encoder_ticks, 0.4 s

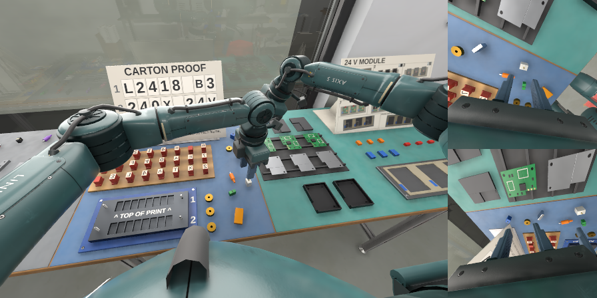R joints 89 42 -93 78 -79 68 -59, 584 -193 931, 17 33 -93, -98 -1 -18, 44. L joints 83 -9 -91 69 84 -89 0, 427 -127 884, -1 2 -100, -98 -21 1, 37. Torso joints 369. Base. Head -8 45. Camera 110 -12 1300, 70 -10 -71, -14 -99 0
3066,2523,992,2931,1146,2818,1379,44,2989,1945,1015,2836,3000,1038,2053,37,369,0,0,2048,1956,2560

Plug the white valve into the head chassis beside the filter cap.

2975,2389,1014,2709,1197,2705,1578,35,2968,1910,987,2783,2988,1074,2038,37,372,0,0,2048,1956,2560
